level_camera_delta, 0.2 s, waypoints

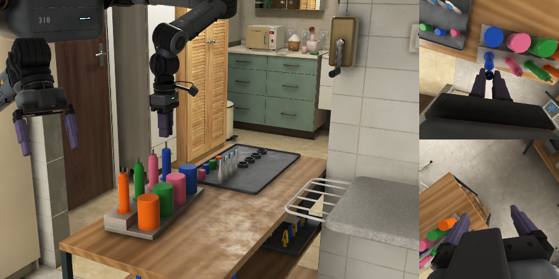R -338 325 1016, 25 89 -38, -80 -3 -60, 94. L -131 419 1458, 0 100 0, -37 0 -93, 19. Camera 619, 0 29 96, 100 -1 0

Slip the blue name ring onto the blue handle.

R500500500 L500511501500500500497
